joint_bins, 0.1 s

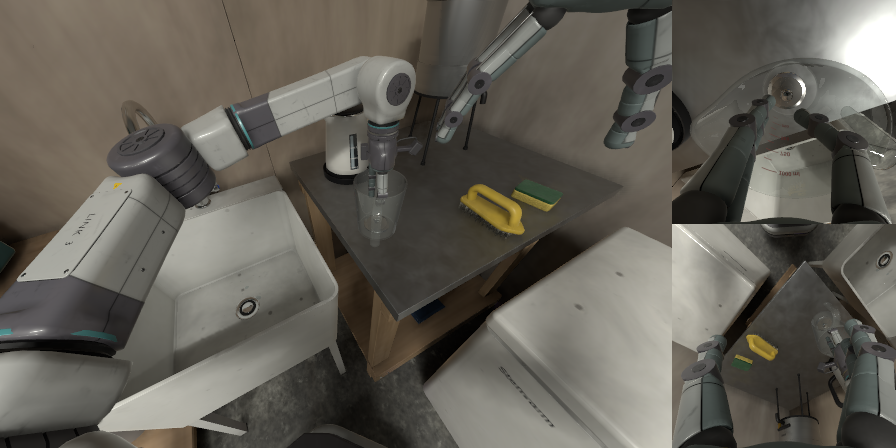R joints 155 30 -94 103 133 -99 -15, 474 -71 1237, 12 0 -99, 0 100 0, 126, tips 0 -75 146, 12 74 147, -12 74 147. L joints 112 26 -89 71 -84 98 -116, 641 96 998, 0 0 -100, -94 -33 0, 25, tips 0 20 145, 12 -18 157, -12 -26 158. Torso joints 173. Camera 203 29 1339, 66 28 -70, 32 -94 -7

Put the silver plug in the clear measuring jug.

128 128 128 128 128 128 128 255 128 128 128 128 128 128 128 128 128 133 129 130 129 129 133 129 48 128 128 128 128 128 128 128 128 128 128
